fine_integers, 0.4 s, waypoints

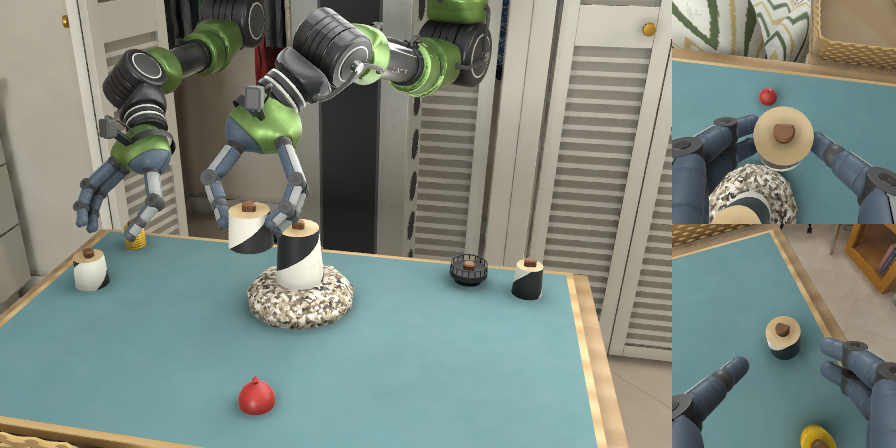R 486 -174 81, 70 -10 -71, -14 -99 0, 62, tips 0 -40 146, 12 39 147, -12 39 147. L 568 85 167, 68 12 -72, 16 -99 -1, 41, tips 0 29 145, 12 -29 147, -12 -30 147. Base. Camera 1209 408 499, -85 -29 -43, -32 95 0
48632,-17376,8148,28495,-2081,11736,6200,0,-3989,14568,1152,3921,14692,-1151,3921,14692,56845,8483,16692,-28386,-2223,-11432,4095,0,2886,14493,1151,-2858,14655,-1151,-2980,14679,0,0,0

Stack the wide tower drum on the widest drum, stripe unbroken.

48596,-17321,8126,28497,-2068,11744,6204,0,-4014,14570,1152,3940,14713,-1152,3940,14713,52674,9394,17537,-28714,-970,-11519,2630,0,729,13783,1152,-1067,14159,-1151,-1086,14180,6,1,0
